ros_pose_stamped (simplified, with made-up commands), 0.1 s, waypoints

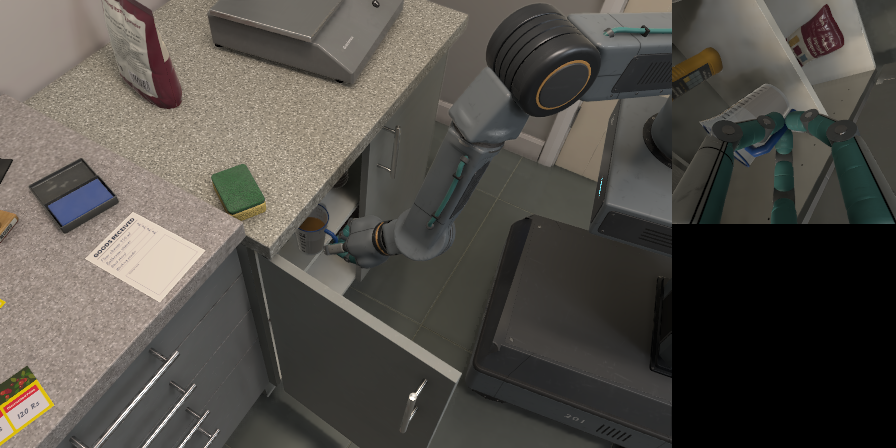R 591 287 566, 65 -17 -74, -15 93 -34, 5, tips 0 -9 146, 9 5 146, -10 6 146. Camera 358 863 1467, 23 -55 -80, -92 -38 0
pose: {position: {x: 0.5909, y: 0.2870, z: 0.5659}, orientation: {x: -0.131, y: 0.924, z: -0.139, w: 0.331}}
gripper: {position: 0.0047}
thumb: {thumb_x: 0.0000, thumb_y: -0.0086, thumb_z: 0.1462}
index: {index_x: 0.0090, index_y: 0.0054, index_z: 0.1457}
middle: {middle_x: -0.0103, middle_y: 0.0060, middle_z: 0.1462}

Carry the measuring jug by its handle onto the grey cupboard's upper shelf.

pose: {position: {x: 0.5964, y: 0.2863, z: 0.5636}, orientation: {x: -0.134, y: 0.923, z: -0.137, w: 0.334}}
gripper: {position: 0.0000}
thumb: {thumb_x: 0.0000, thumb_y: 0.0034, thumb_z: 0.1392}
index: {index_x: -0.0034, index_y: -0.0031, index_z: 0.1377}
middle: {middle_x: 0.0056, middle_y: -0.0030, middle_z: 0.1362}
